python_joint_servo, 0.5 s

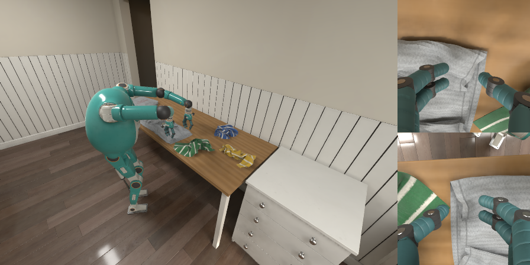R joints 97 39 -96 105 90 -68 -36, 392 -44 873, 1 -1 -100, -52 85 -1, 40, tips 0 -29 146, 12 28 147, -12 28 147. L joints 87 27 -77 56 -92 81 -12, 571 73 875, 0 -1 -100, 53 -85 1, 40, tips 0 29 146, 12 -28 147, -12 -28 147. Torso joints 485. Base. Camera 314 -1281 1666, 22 82 -52, 97 -23 5
right.servo_j([1.698, 0.681, -1.669, 1.839, 1.565, -1.187, -0.626])
right.gripper.move(0.040)
right.move_thumb(0.000, -0.029, 0.146)
right.move_index(0.012, 0.028, 0.147)
right.move_middle(-0.012, 0.028, 0.147)
left.servo_j([1.523, 0.476, -1.340, 0.977, -1.611, 1.418, -0.210])
left.gripper.move(0.040)
left.move_thumb(0.000, 0.029, 0.146)
left.move_index(0.012, -0.028, 0.147)
left.move_middle(-0.012, -0.028, 0.147)
torso.move(0.485)
base.move(0.000, 0.000, 0.000)

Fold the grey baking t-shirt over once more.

right.servo_j([1.700, 0.645, -1.710, 1.832, 1.504, -1.211, -0.579])
right.gripper.move(0.037)
right.move_thumb(0.000, -0.026, 0.145)
right.move_index(0.012, 0.026, 0.146)
right.move_middle(-0.012, 0.026, 0.146)
left.servo_j([1.492, 0.462, -1.324, 0.948, -1.624, 1.332, -0.269])
left.gripper.move(0.036)
left.move_thumb(0.000, 0.026, 0.145)
left.move_index(0.012, -0.025, 0.147)
left.move_middle(-0.012, -0.026, 0.146)
